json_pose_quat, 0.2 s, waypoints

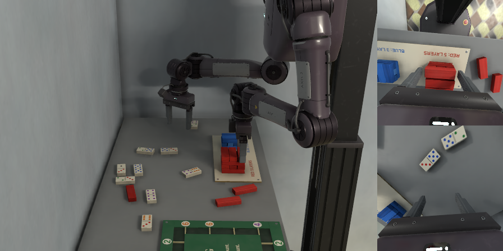R 402 -241 76, 0 0 -100, 84 -54 0, 75. L 186 -35 66, 0 0 -100, 0 100 0, 90. Base. Camera 330 1409 813, 2 -91 -41, -100 -2 0
{"right": {"position": [0.402, -0.241, 0.076], "rotation": [0.003, -0.877, -0.480, 0.000], "gripper": 0.075}, "left": {"position": [0.186, -0.035, 0.066], "rotation": [0.002, 0.000, -1.000, -0.001], "gripper": 0.090}, "base": [0.000, 0.000, 0.000]}

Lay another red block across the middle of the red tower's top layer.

{"right": {"position": [0.401, -0.241, 0.076], "rotation": [0.002, -0.877, -0.480, 0.000]}, "left": {"position": [0.187, -0.035, 0.072], "rotation": [0.001, 0.000, -1.000, 0.000]}}
